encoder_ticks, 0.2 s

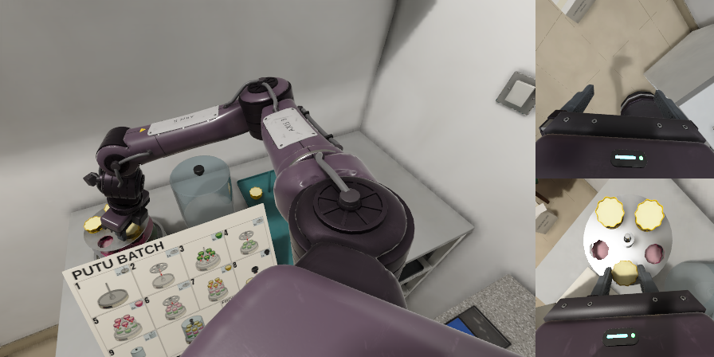R joints 81 56 -96 91 -58 -14 -65, 580 -295 169, 34 3 -94, 11 -99 0, 45. L joints 21 1 15 77 -53 -93 38, 557 264 84, 10 0 -99, 0 -100 0, 110. Torso joints 854. Base. Head -66 45. Camera 89 -76 748, 28 -65 -70, -92 -40 0
2975,2688,953,3079,1383,1887,1308,45,2290,2062,2221,2926,1446,985,2478,110,854,0,0,2048,1294,2556

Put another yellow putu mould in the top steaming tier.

2975,2689,953,3080,1383,1888,1308,56,2290,2062,2221,2926,1446,985,2478,110,854,0,0,2048,1295,2556
